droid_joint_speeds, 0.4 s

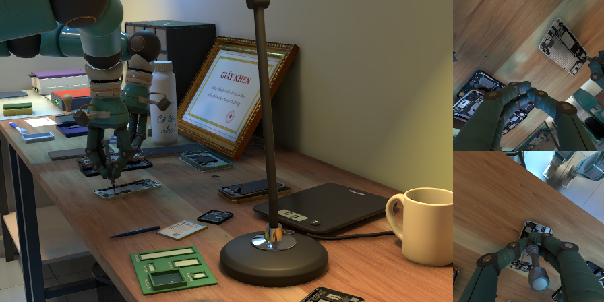R joints 122 52 -99 103 98 -69 -50, 492 -86 57, 1 -1 -100, -56 83 -1, 3, tips 0 -9 145, 12 9 146, -12 13 146. L joints 107 35 -73 60 -77 93 -90, 562 48 56, -29 -12 -95, -70 -65 29, 0, tips 0 6 145, 12 -4 146, -12 -3 146. Torso joints 380. Base. Camera 172 -1256 391, 43 87 -25, 90 -45 -2

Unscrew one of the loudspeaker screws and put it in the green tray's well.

[-0.01, -0.01, 0.00, 0.00, -0.01, 0.01, 0.00, 1.00, 0.000, 0.000, 0.000, 0.000, 0.000, 0.000, 0.000, 0.000, 0.000, 0.00, 0.00, 0.00, -0.01, 0.00, 0.00, 0.00, 1.00, 0.000, 0.000, 0.000, 0.000, 0.000, 0.000, 0.000, 0.000, 0.000, 0.000, 0.000, 0.000, 0.000]
